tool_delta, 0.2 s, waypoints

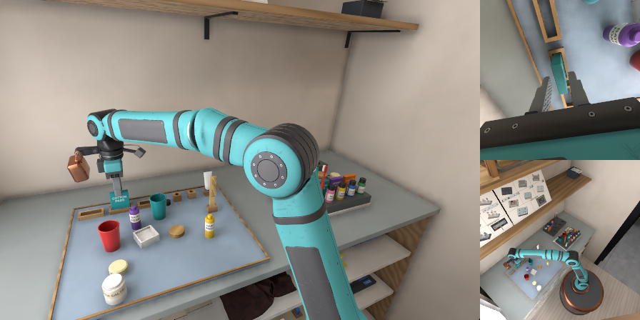R -379 464 721, 0 100 0, 41 0 -91, 28. Camera 557, 2 42 91, 100 -5 0

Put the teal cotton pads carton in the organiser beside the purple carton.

R500500519500500499500
